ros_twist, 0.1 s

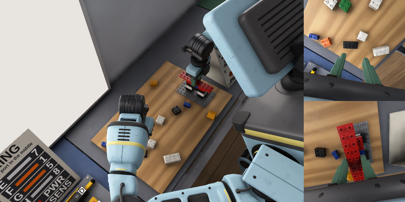R 464 -106 840, 0 0 -100, -2 -100 0, 31. L 480 262 882, -1 0 -100, -92 -40 1, 41. Base. Camera 153 535 1741, 37 -41 -83, -79 -61 -6

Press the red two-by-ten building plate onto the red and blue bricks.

right_twist: {linear: {x: 0.002, y: -0.037, z: -0.010}, angular: {x: 0.00, y: 0.00, z: 0.00}}
right_gripper: {position: 0.001}
left_twist: {linear: {x: 0.000, y: 0.000, z: 0.000}, angular: {x: 0.00, y: 0.00, z: 0.00}}
left_gripper: {position: 0.041}
cmd_vel: {linear: {x: 0.000, y: 0.000}, angular: {z: 0.00}}
